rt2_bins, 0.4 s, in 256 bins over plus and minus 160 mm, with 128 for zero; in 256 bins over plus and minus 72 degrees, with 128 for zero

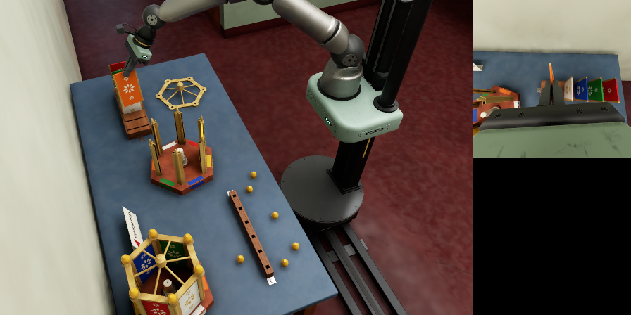R 786 -214 268, 59 3 -81, 11 -99 4, 3. Camera 852 1023 1202, -23 -60 -76, -93 36 0

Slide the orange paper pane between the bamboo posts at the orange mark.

0 118 187 191 129 137 176 255
